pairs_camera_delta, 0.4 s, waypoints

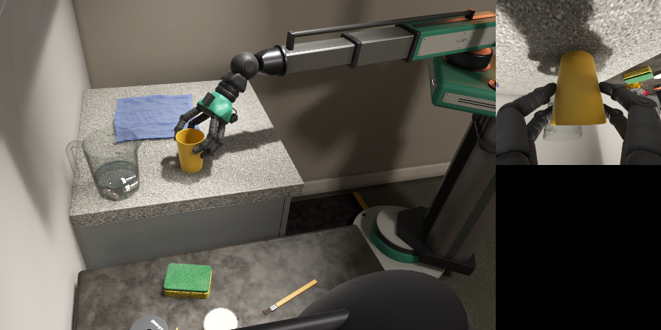R -145 -52 1022, -55 83 -1, 70 46 -54, 55, tips 19 -36 146, 18 35 146, -18 37 146, -18 -38 146. Camera 1559, 6 -77 -63

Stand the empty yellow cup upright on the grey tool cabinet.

position x=-1 y=+5 z=+2 rotation rx=+2.1 ry=+1.2 rz=+0.5 grip=-15 thumb thumb_x=+0 thumb_y=+12 thumb_z=-3 index index_x=+1 index_y=-17 index_z=-3 middle middle_x=+1 middle_y=-15 middle_z=-2 ring ring_x=+0 ring_y=+17 ring_z=-3
